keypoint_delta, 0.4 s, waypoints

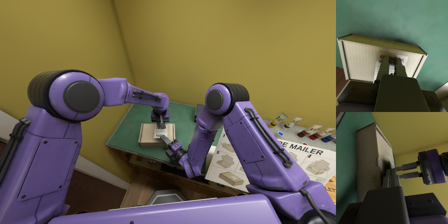R -27 574 290, -64 16 75, 0 -98 21, 0. L -41 574 370, 0 100 0, 100 0 0, 17. Base. Head -5 50. Camera 1516, 0 77 64, 100 0 0

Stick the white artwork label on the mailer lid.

R500499500501496502501505500 L500514500 B500500500
